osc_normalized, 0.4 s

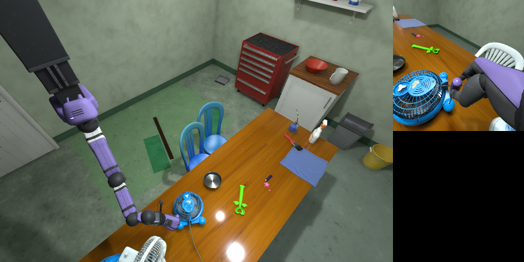R 628 105 991, -18 39 -90, 93 36 -3, 1, tips 15 31 121, 16 63 122, 7 32 70, -8 28 64, -17 31 56. Base. Camera 967 -40 2238, -48 44 -76, 68 73 0

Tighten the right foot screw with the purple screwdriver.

[-0.004, 0.004, -0.040, 0.000, 0.000, 0.000, 1.00, 0.000, 0.000, 0.000, 0.000, 0.000, 0.000, 0.000, 0.000, 0.000, 0.000, 0.000, 0.000, 0.000, 0.000, 0.000, 0.000, 0.000, 0.000]
